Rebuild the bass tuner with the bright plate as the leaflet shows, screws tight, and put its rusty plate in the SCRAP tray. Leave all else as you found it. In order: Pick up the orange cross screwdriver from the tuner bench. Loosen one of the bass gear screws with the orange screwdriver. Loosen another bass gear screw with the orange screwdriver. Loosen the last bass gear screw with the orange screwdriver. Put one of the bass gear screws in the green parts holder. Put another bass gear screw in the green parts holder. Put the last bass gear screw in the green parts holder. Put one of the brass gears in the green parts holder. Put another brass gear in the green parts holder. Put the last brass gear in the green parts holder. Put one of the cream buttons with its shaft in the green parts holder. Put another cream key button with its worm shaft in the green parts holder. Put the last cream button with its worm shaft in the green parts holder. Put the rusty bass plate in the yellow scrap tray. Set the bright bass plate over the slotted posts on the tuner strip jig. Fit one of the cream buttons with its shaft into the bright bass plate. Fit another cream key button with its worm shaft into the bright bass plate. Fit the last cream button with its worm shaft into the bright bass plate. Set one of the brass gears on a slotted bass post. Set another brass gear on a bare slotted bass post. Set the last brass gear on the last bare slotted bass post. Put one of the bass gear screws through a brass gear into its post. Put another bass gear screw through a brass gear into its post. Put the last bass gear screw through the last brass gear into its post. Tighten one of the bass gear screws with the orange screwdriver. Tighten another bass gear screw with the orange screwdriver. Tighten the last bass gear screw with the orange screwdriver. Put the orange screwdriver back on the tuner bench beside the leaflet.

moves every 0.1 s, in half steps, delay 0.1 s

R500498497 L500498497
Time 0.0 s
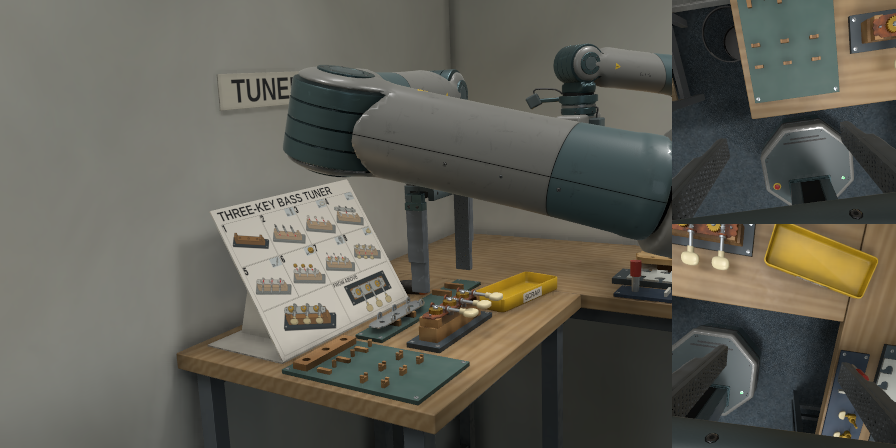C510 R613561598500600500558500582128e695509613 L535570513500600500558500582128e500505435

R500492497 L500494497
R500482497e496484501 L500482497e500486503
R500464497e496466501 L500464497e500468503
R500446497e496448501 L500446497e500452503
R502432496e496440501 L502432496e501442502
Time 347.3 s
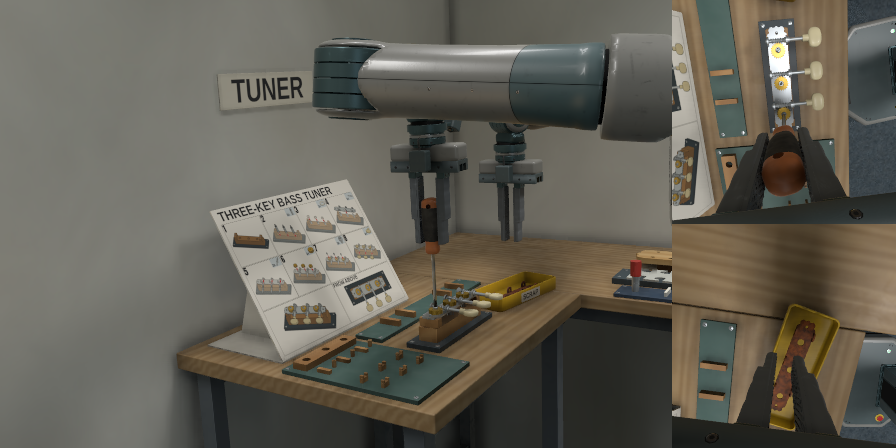C510 R591586644500600500581500442018e673510665 L539569571501600500579499438033e506495492

L499502498501652502500e501514504
L499502498501652502500
L499502498501652502500e501510504
L500502497501652502500
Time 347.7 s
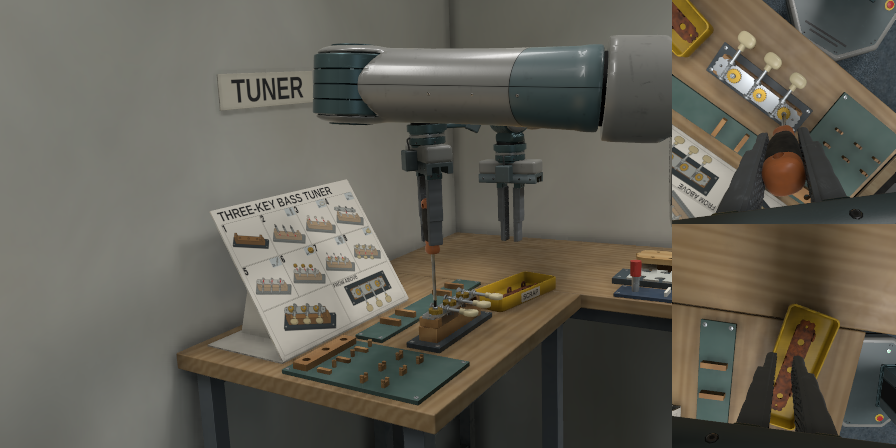C510 R591586644500600500581500442018e673510665 L539569571501600499508499400033e506496492

L500502497501652502500
L502502499501652502500e502510506
L500502497500646500500
L500502497500608500500
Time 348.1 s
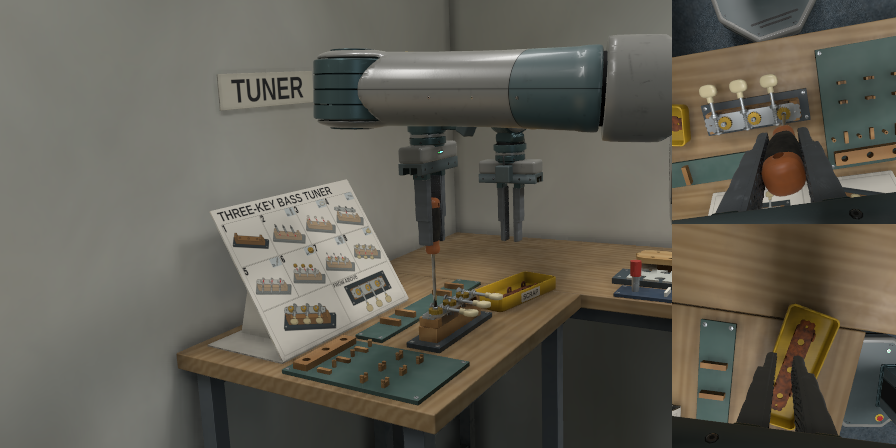C510 R591586644500600500581500442018e673510665 L539569571500600499432500427033e506498493

L500502497
hold
hold
hold
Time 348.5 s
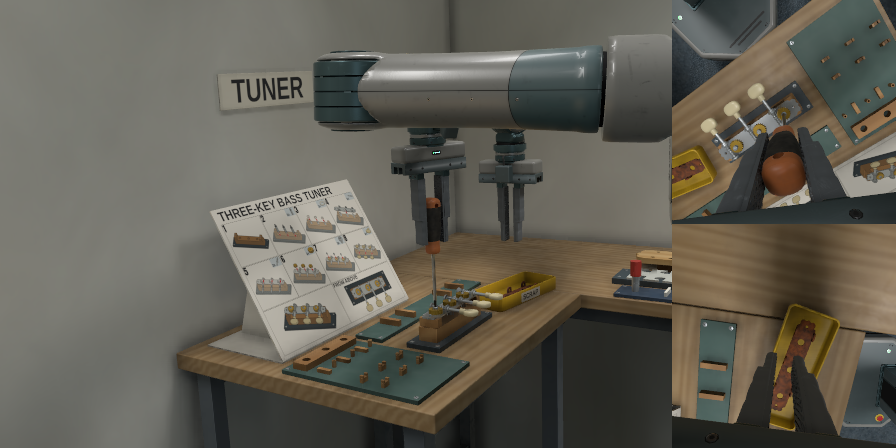C510 R591586644500600500581500442018e673510665 L539569571501600499411500455033e506499493

hold
L500490497501496502500
L500480497501486502500
L502474499501466502500
L504468502500444500500e506474508
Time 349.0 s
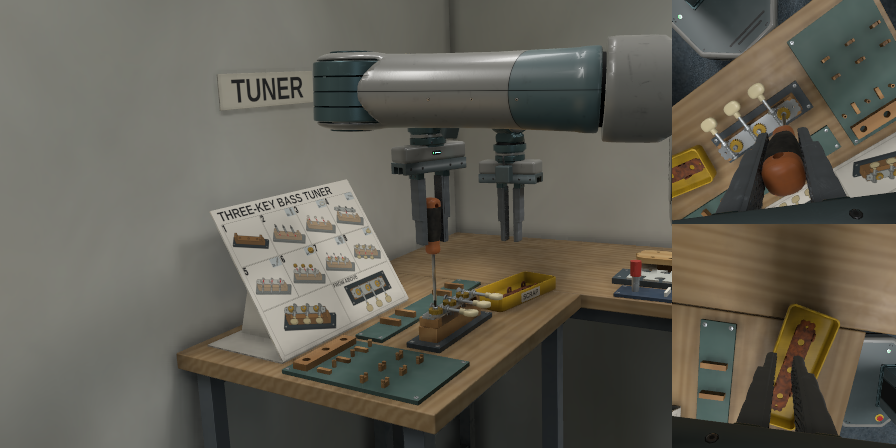C510 R591586644500600500581500442018e673510665 L539569571501600499412500453033e506498493

L508478504500416500500
L509488506500390500500
L508492509500374500500
L510494508500366500500e508488514
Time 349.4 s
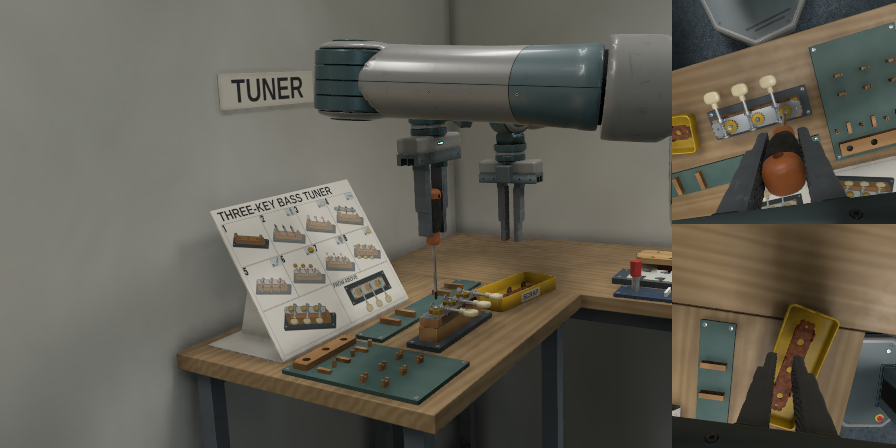C510 R591586644500600500581500442018e673510665 L539565572500600500438500422033e506495494

L510494508500362500500e509486516
L509492506500362500500e508480511
L509492506500362500500
L508492509500362500500
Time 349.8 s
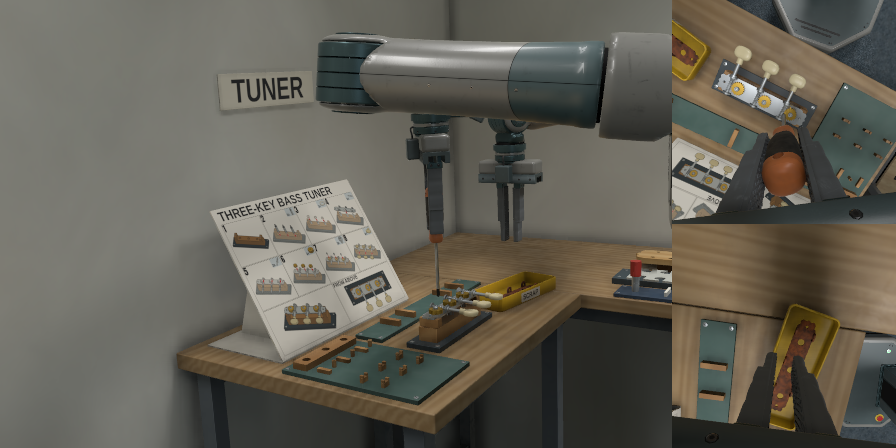C510 R591586644500600500581500442018e673510665 L541564574501600500508500400033e507492495

L510494508500362500500
L510494508500360500500e510484518
L509492506500360500500e510478515
L509492506500360500500e511476516
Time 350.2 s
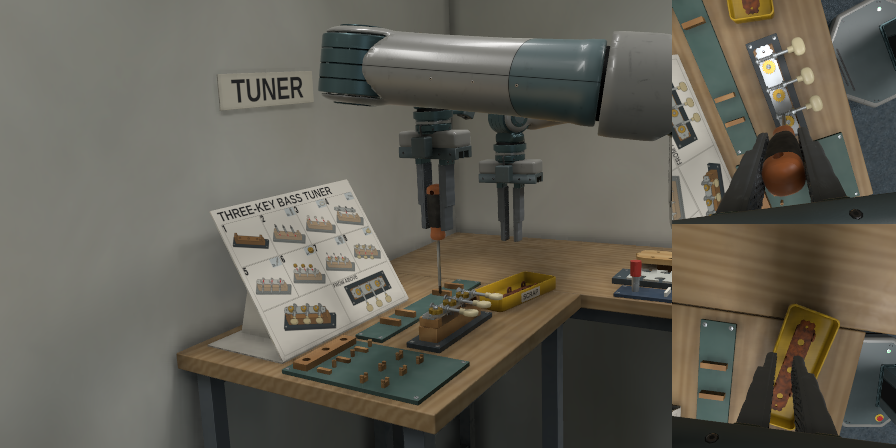C510 R591586644500600500581500442018e673510665 L542563576500600500576500435033e509490497

L510492508500362500500e510482515
L510492508500362500500e511482516
L510492508500362500500e511478512
L508492509500360500500
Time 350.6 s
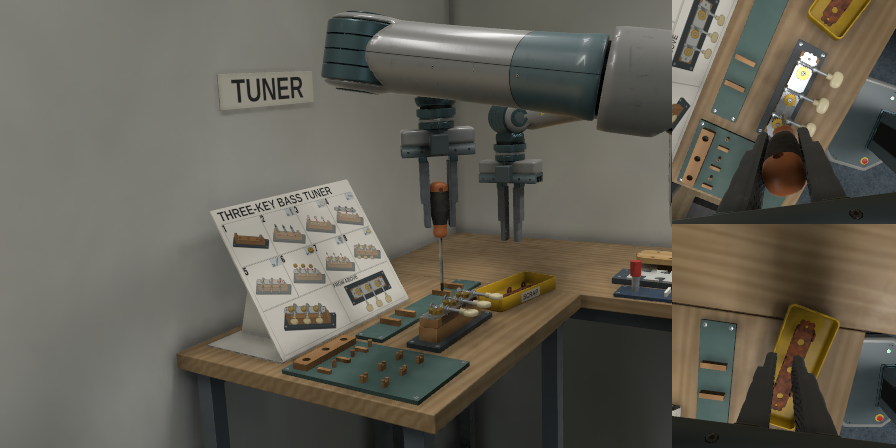C510 R591586644500600500581500442018e673510665 L543563577500600500600500506033e510486499

L510492508500360500500
L509492506500360500500
L509492506500362500500e514472512
L509492506501362502500
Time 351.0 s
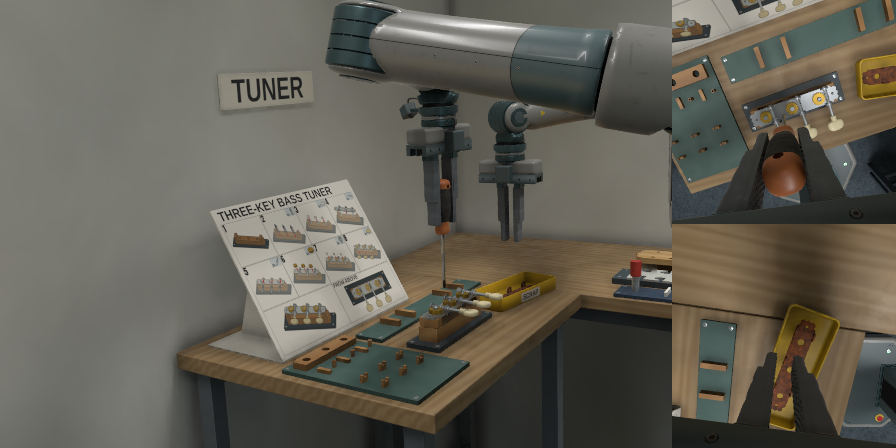C510 R591586644500600500581500442018e673510665 L545562579500600500566500575033e512482501

L510494508500362500500
L510492508503362500500
L507494507502370499500
L506492505500380500500e516474513
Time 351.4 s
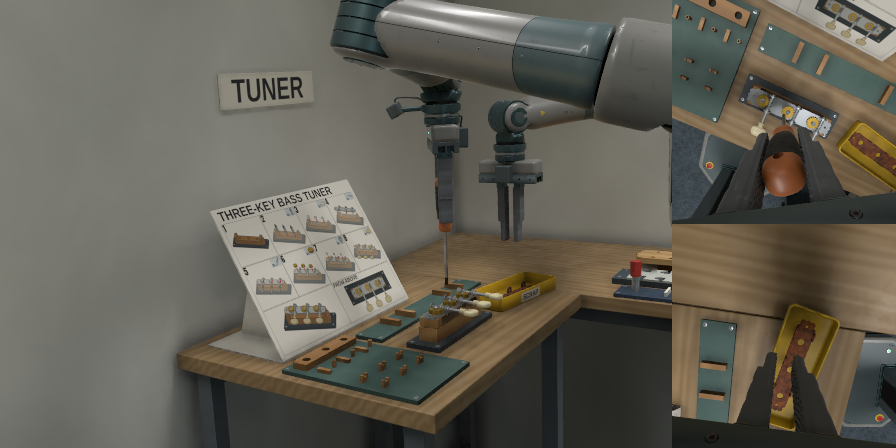C510 R591586644500600500581500442018e673510665 L546561581500600500495500600033e514477503

L506494505500402500500e516476513
L507494503500424500500
L506496501501452502500
hold
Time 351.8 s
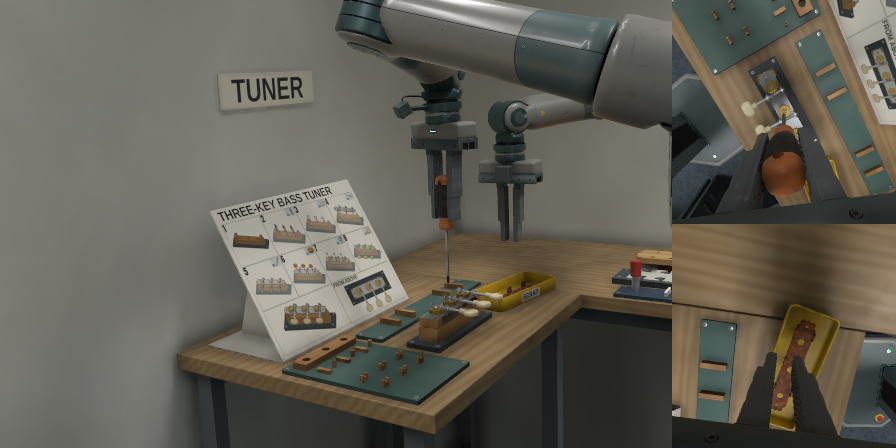C510 R591586644500600500581500442018e673510665 L547560582500600499440500580033e517473505

hold
hold
hold
L499514496500518500500
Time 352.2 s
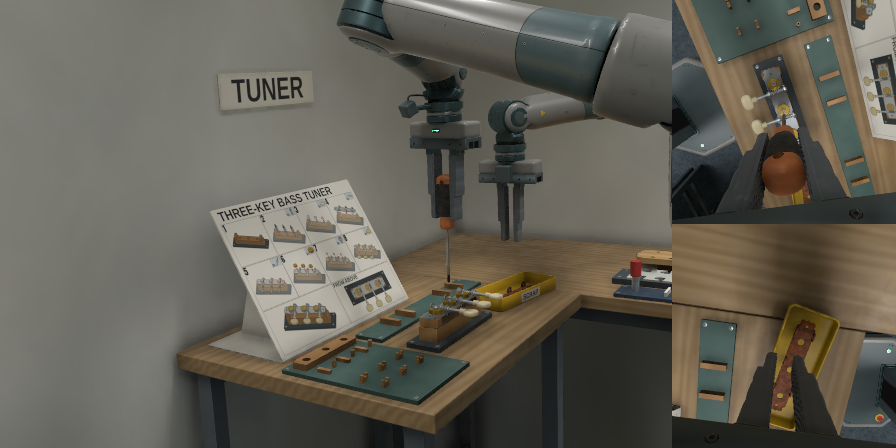C510 R591586644500600500581500442018e673510665 L547560582500600500432500573033e517472505

L499528496500532497500
L499538496500536497500
L499534496500528497500
L500528497500516500500
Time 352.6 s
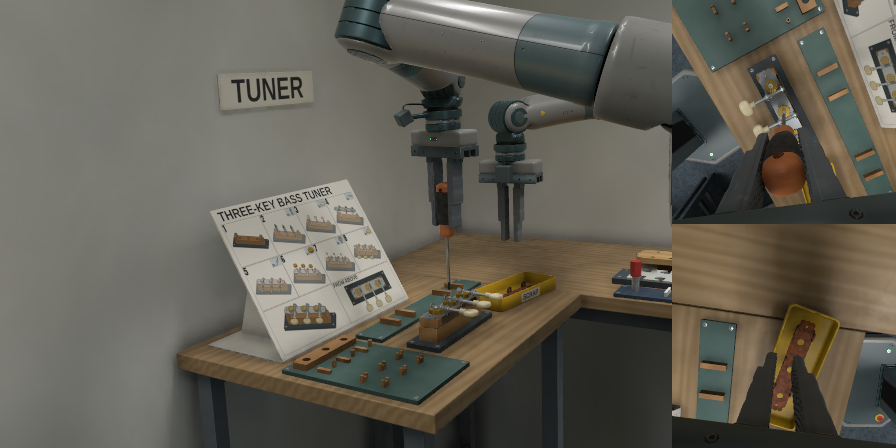C510 R591586644500600500581500442018e673510665 L547565582501600500443501582033e516476505

L502522496500516500500
L503512498501550502500
L502504496500594500500e495524503
L502502496500628500500
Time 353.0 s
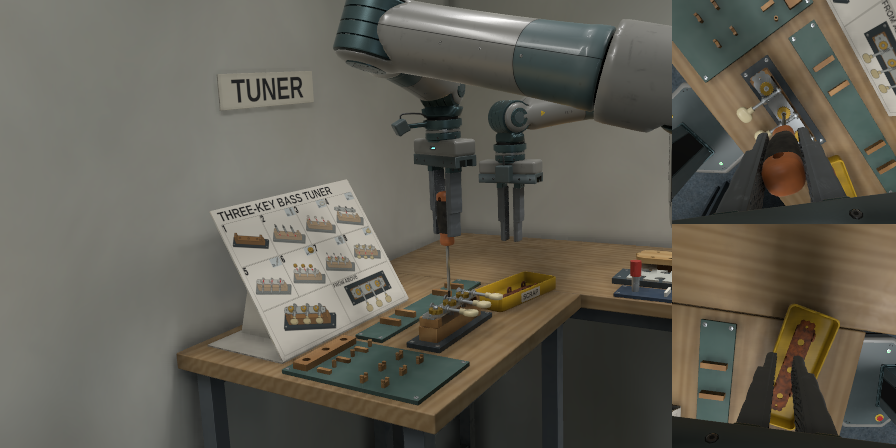C510 R591586644500600500581500442018e673510665 L547568582501600500458500591033e515479505

L499502496500644500500e495526503
L500502497500650500500
L499502496500652500500
L499502496500652500500e496530505
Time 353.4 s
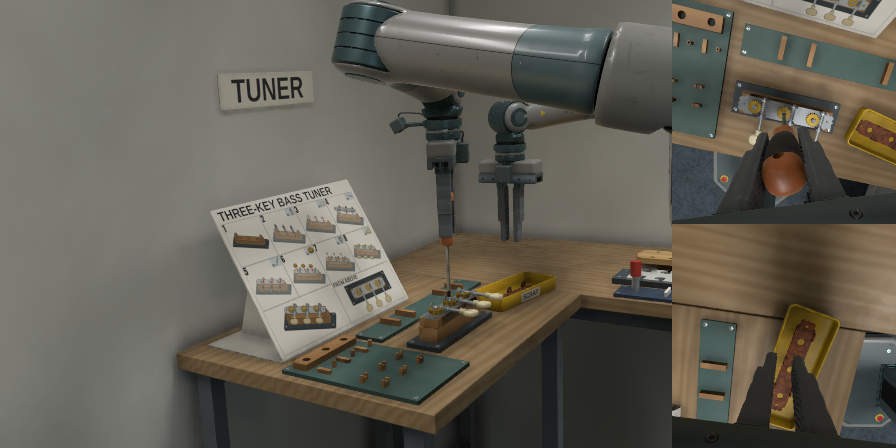C510 R591586644500600500581500442018e673510665 L547568582501600500535500594033e514483505

L499502496501652502500
L500502497501652502500
L500502497501652502500e498522504
L500502497500652503500
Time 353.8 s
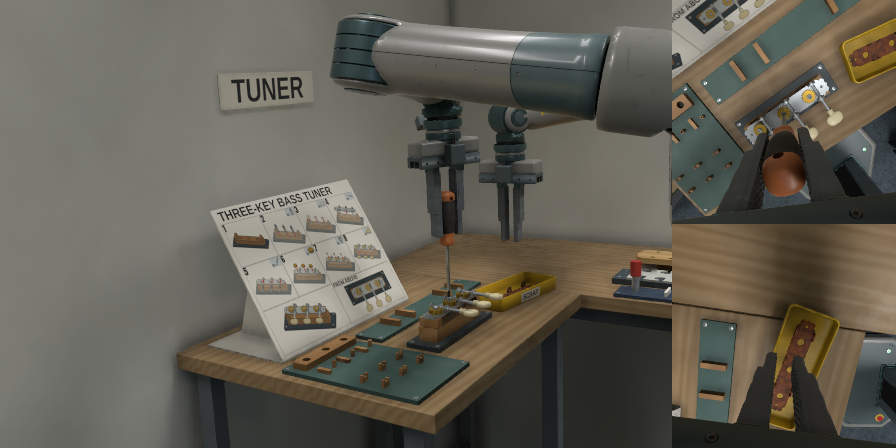C510 R591586644500600500581500442018e673510665 L547568582500600500593500536033e513487504

L500502497500652503500
L500502497501652502500
L500502497500652500500e498518501
L499502496500652500500
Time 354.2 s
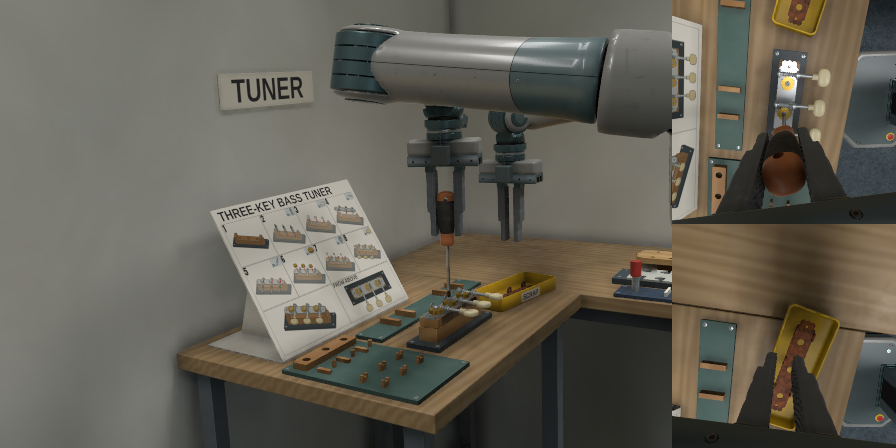C510 R591586644500600500581500442018e673510665 L547568582500600500589500454033e512490505

L500502497500652500500
L500502497501650502500
L500502497501650502500e500514503
L500502497501652502500
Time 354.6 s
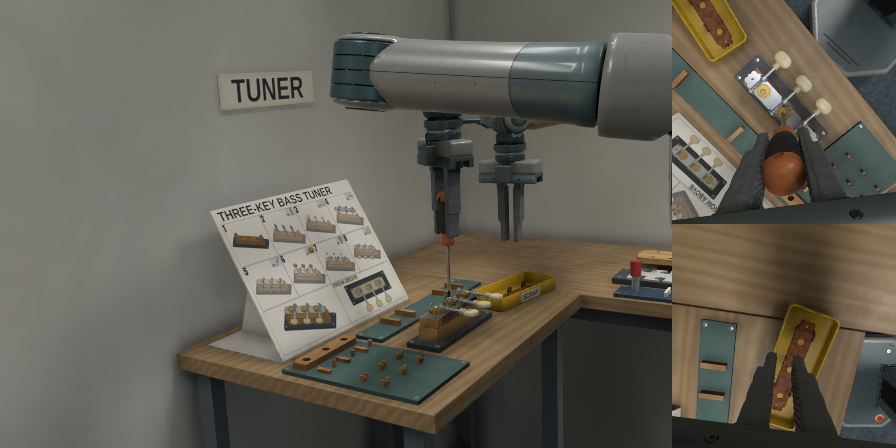C510 R591586644500600500581500442018e673510665 L547568582500600500525500403033e512493504

L500502497500652500500
L500502497500652500500
L500502497500652500500e501516504
L500502497500652500500
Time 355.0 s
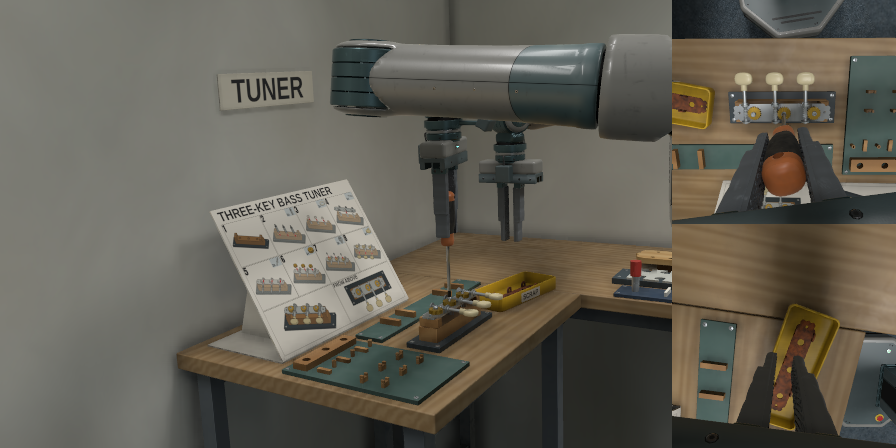C510 R591586644500600500581500442018e673510665 L547568582500600500445500417033e512495504

L500502497500652500500
L500502497500652500500e501514504
L500500497500644500500
L500496497500604500500
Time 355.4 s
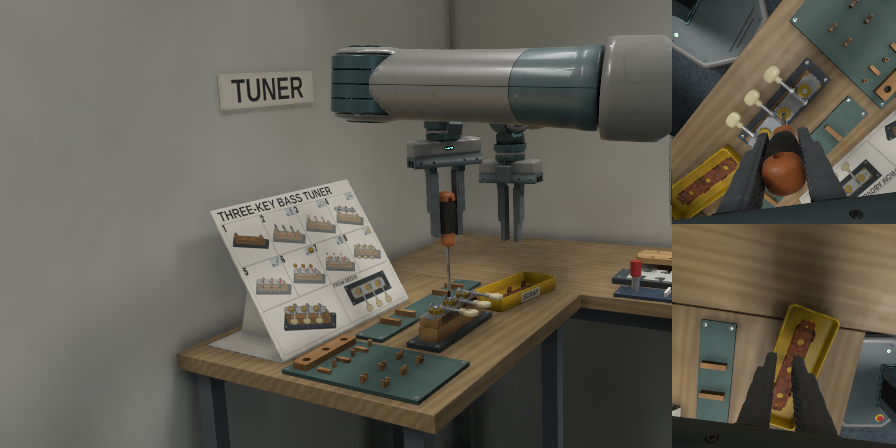C510 R591586644500600500581500442018e673510665 L547568582500600500401500486033e511497504

L502490496500552500500
L500488497500476500500
L500488497500414500500e502486499
L500494497500372500500e502484499
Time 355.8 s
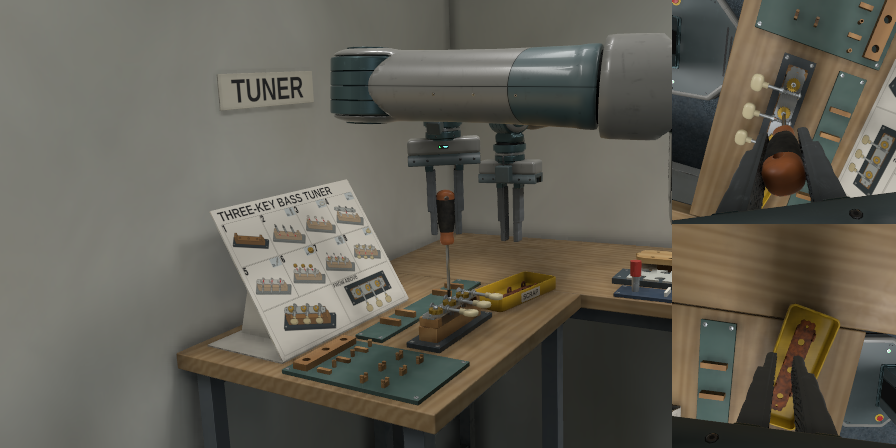C510 R591586644500600500581500442018e673509665 L547567582500600500400500510033e511497504

L501496494500354500500
L499496496501350502500
L500496497501350502500
L500498497500350500500e505490507
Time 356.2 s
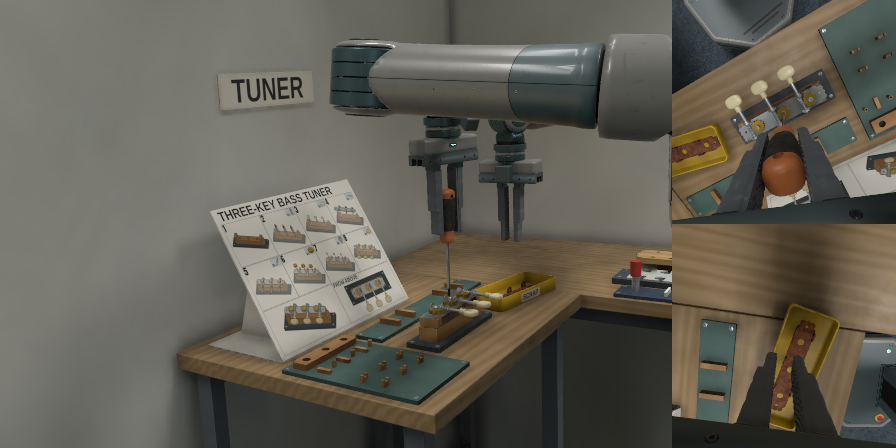C510 R591586644500600500581500442018e673510665 L547567582500600500423500436033e512494504

L500498497500348500500
L502498496500348500500
L502498496500348500500e504482502
L502498496500348500500
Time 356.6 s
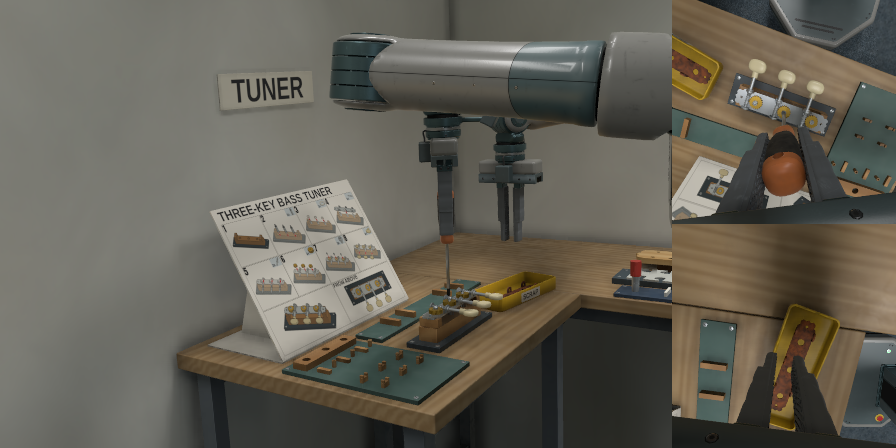C510 R591586644500600500581500442018e673510665 L547567582500600500497500400033e512493504

L500496497500348500500
L500498497500348500500
L502498496500348500500e505484504
L502498496500348500500
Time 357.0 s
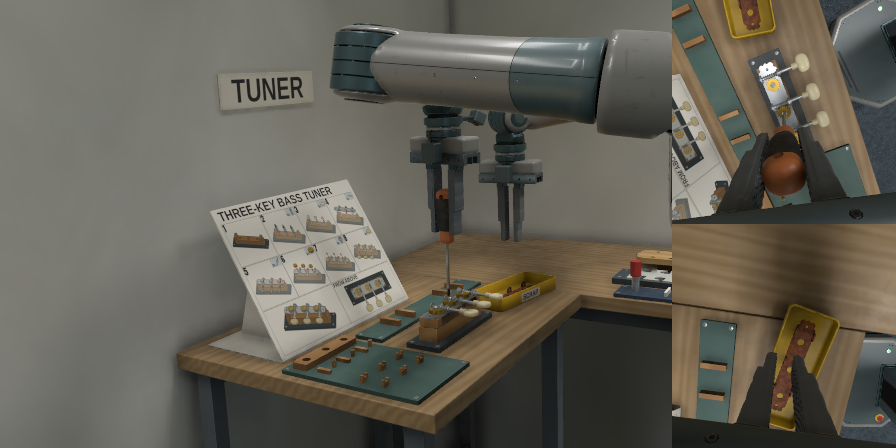C510 R591586644500600500581500442018e673510665 L547567582500600500573500432033e512490504

L502496496500348500500
L502498496500348500500e506482505
L500498497500348500500
L500496497500348500500
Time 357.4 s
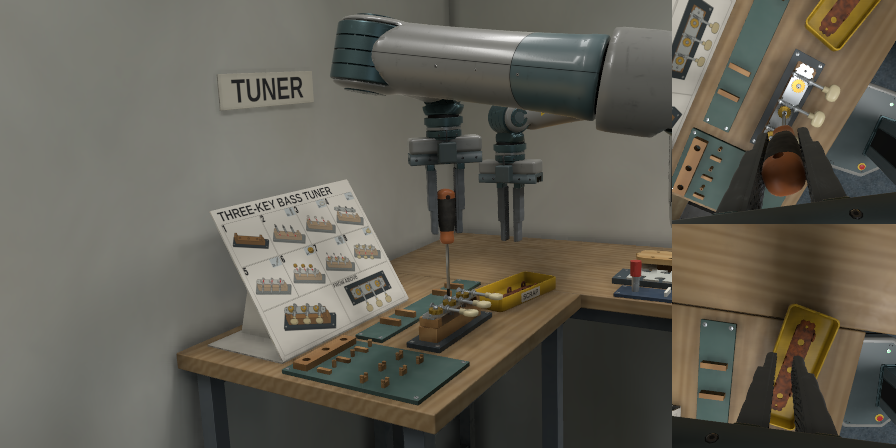C510 R591586644500600500581500442018e673510665 L547567582500600500600500510033e513487505

L500498497500348500500e508478504
L502498496500350500500
L503498498500362500500
L502498496500380500500
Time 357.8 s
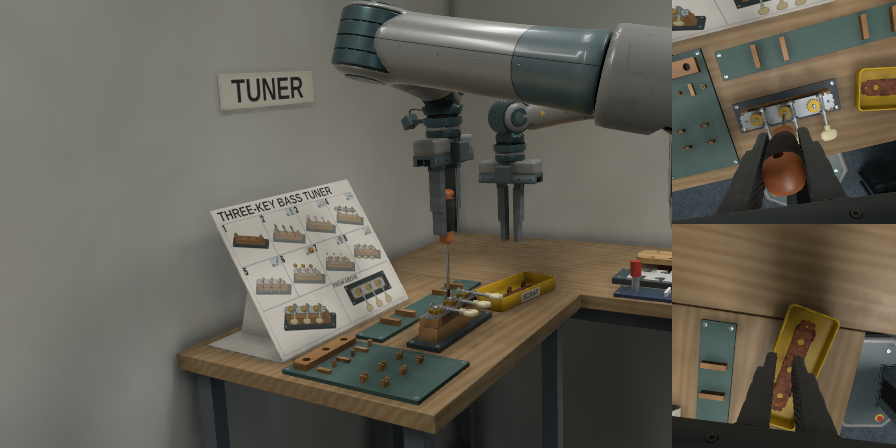C510 R591586644500600500581500442018e673510665 L547567582500600499559501581033e514483505

L500504497502418499500
L500510497e502498503
Le502498503
hold
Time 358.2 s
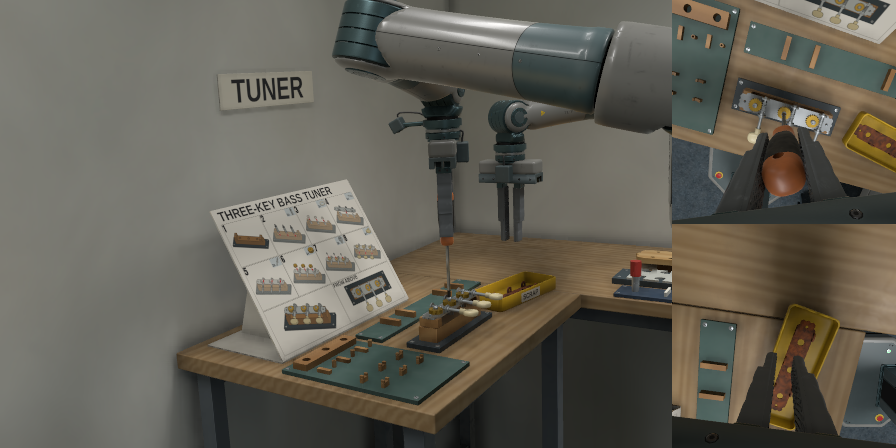C510 R591586644500600500581500442018e673510665 L547568582501600500518500598033e515481505

hold
hold
L500502497498548501500
L502502496501596502500
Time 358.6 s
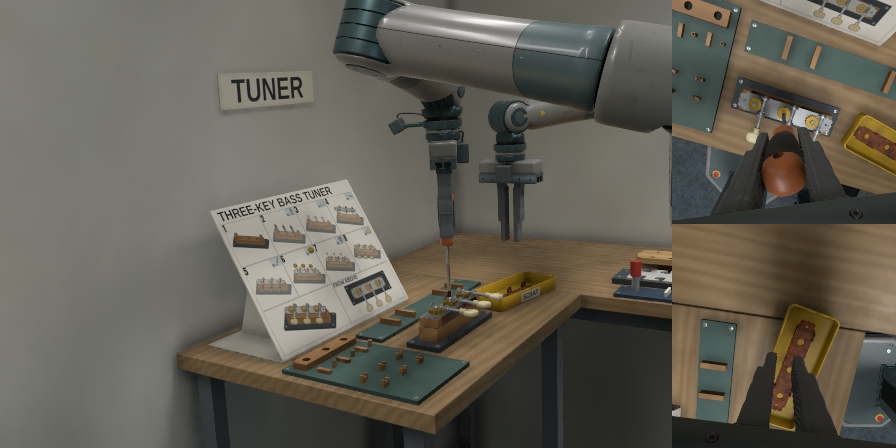C510 R591586644500600500581500442018e673510665 L547568582501600500517500598033e515480505

L501502494501636502500
L501502494501652502500e494530502
L499502496500656500500
L500502497498658501500
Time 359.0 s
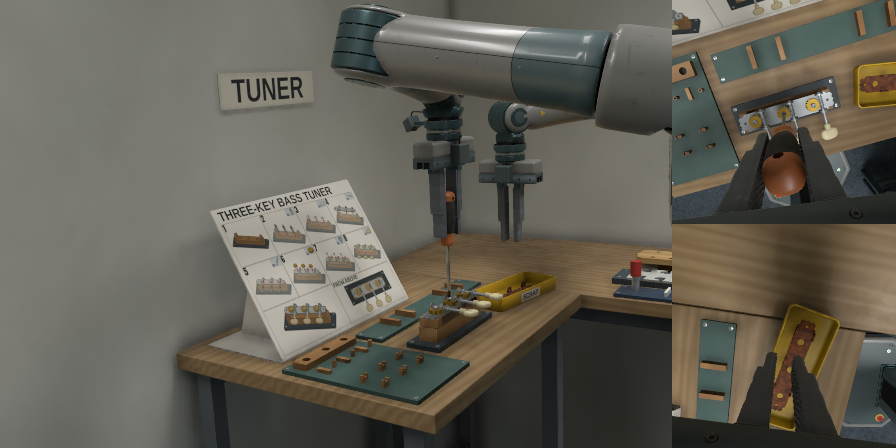C510 R591586644500600500581500442018e673510665 L547568582500600500577500564033e514484505

L500502497498658501500e497524502
L500502497500658500500
L499502496500656500500
L499502496501656502500e498524504
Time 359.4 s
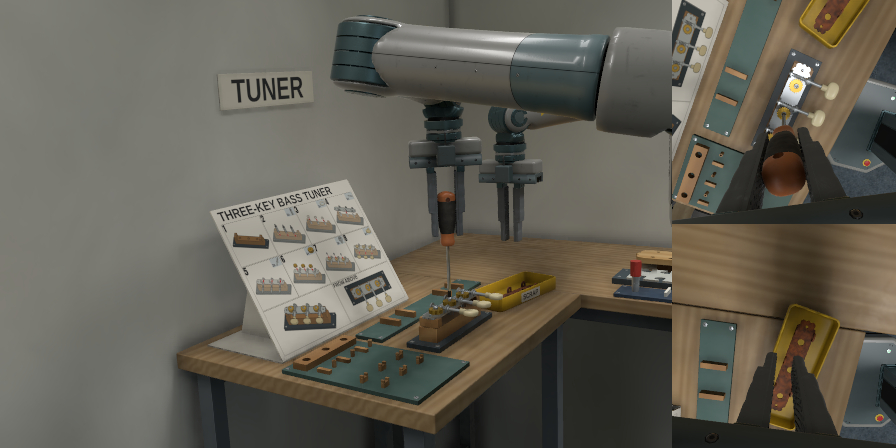C510 R591586644500600500581500442018e673510665 L547568582500600500598500482033e513488505

L499502496501658502500
L500502497501658502500e498516501
L499502498500658500500
L499502498500656500500
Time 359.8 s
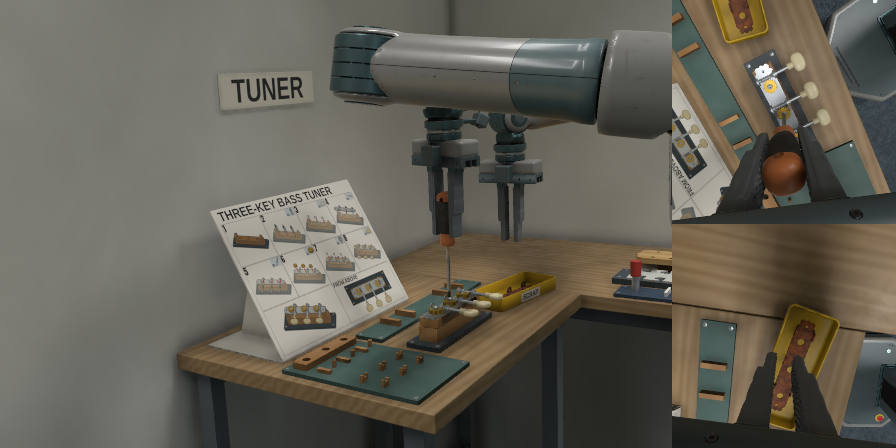C510 R591586644500600500581500442018e673510665 L547568582500600500550500414033e512491504

L499502498500654500500e498518501
L500502497501652502500
L500502497501652502500
L500502497501652502500
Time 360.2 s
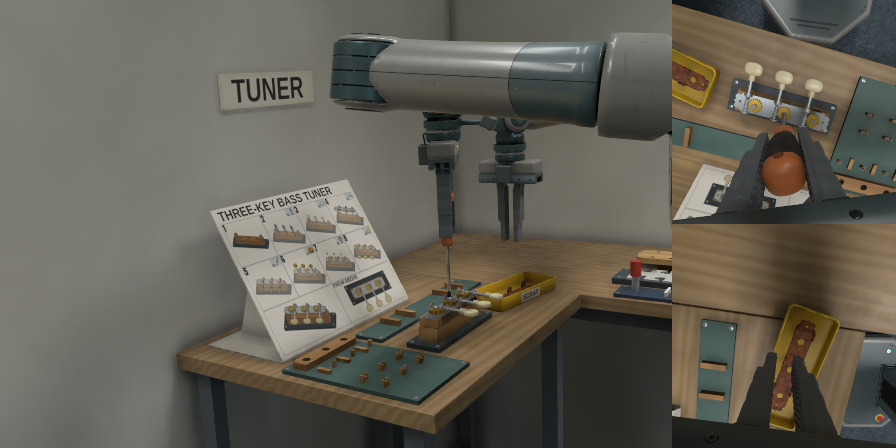C510 R591586644500600500581500442018e673510665 L547568582500600500469500405033e512493504

L500502497500650500500e501516504
L500502497500650500500
L500502497500650500500
L500502497500650500500e501516504
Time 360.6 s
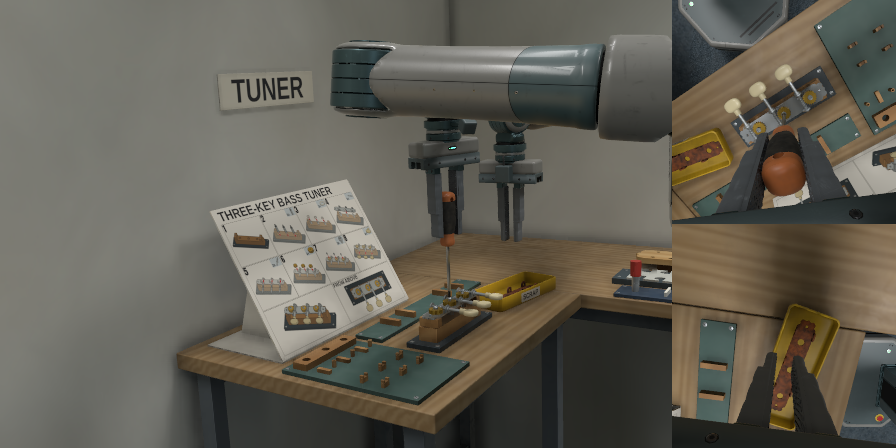C510 R591586644500600500581500442018e673510665 L547568582500600500409500459033e512495504

L500498497500622500500
L500492497500576500500
L500488497500506500500
L500488497500436500500e502488499
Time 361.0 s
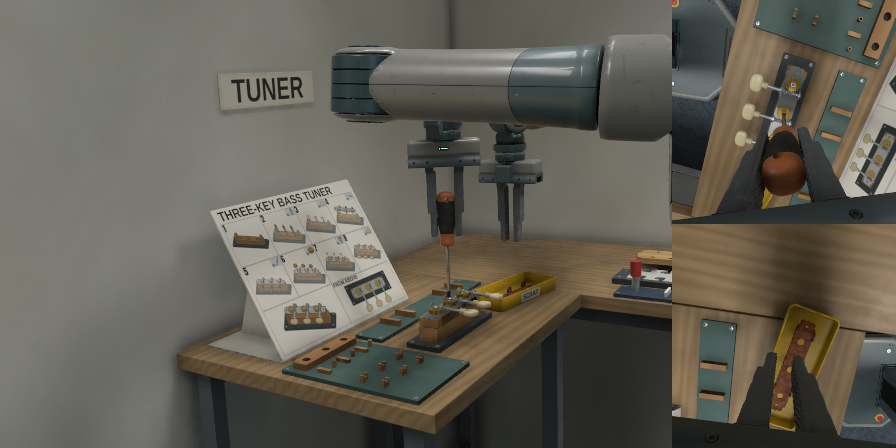C510 R591586644500600500581500442018e673510665 L547568582500600500402500519033e512497505

L501492494500386500500e502484499
L501496494500360500500
L500496497501352502500
L500498497500348500500
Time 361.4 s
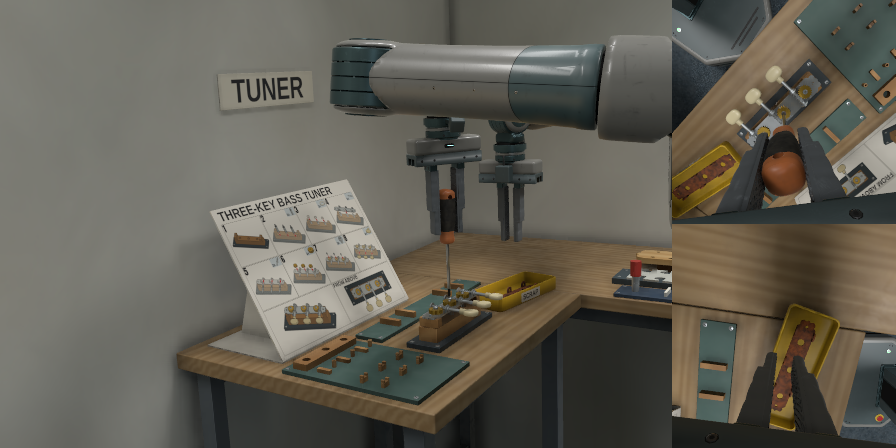C510 R591586644500600500581500442018e673510665 L547567582500600500408500461033e512494504

L500498497500348500500e503490505
L499498496500348500500
L499498496500348500500e504480502
L502498496501348502500
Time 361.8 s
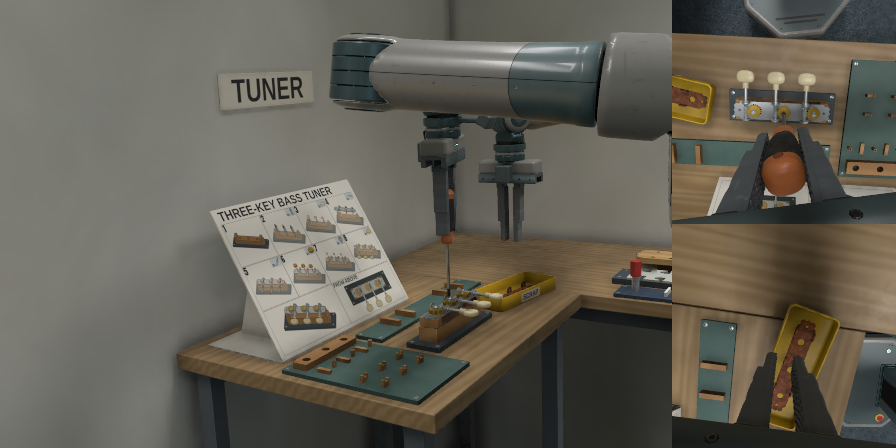C510 R591586644500600500581500442018e673510665 L547567582500600500468500405033e512493504

L502496496500348500500
L502496496500348500500
L500496497500348500500e505482504
L500498497500348500500
